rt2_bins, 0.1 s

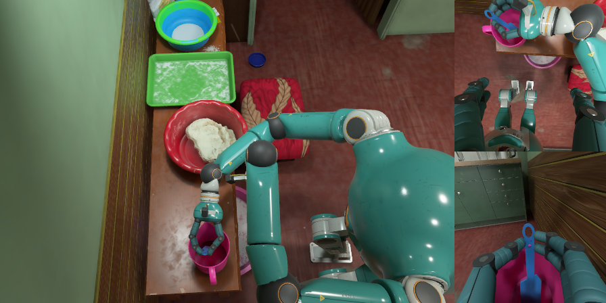R 585 24 201, 14 93 -33, 99 -15 -1, 12, tips 0 -16 145, 12 13 146, -12 13 147. L 431 -87 370, 0 0 -100, 0 -100 0, 126, tips 0 75 145, 12 -74 147, -12 -74 147. Camera 530 312 1382, -2 -47 -88, -100 5 0

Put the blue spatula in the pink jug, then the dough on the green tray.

0 128 128 121 128 128 128 255 128 127 128 128 128 128 128 129 128 128 128 128 128 128 128 0 128 128 128 128 128 128 128 128 128
